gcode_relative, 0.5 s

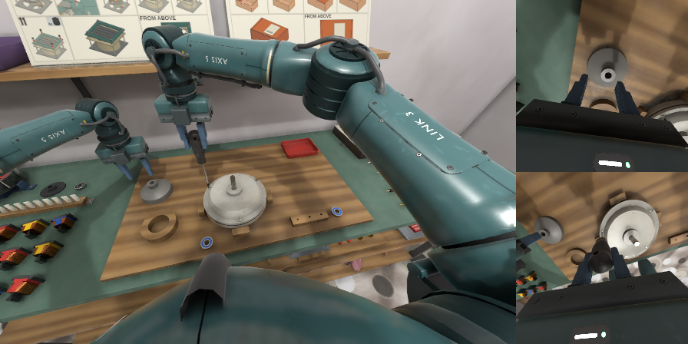R 516 60 251, 0 0 -100, -17 -99 0, 33. L 584 273 119, 1 0 -100, 9 -100 0, 50. Base. Camera 109 -18 518, 70 -16 -70, -22 -98 0

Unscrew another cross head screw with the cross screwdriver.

T1 G91 G1 X-1.3 Y-1.1 Z0.2 A-0.2 B0.0 C-61.1 S23.5
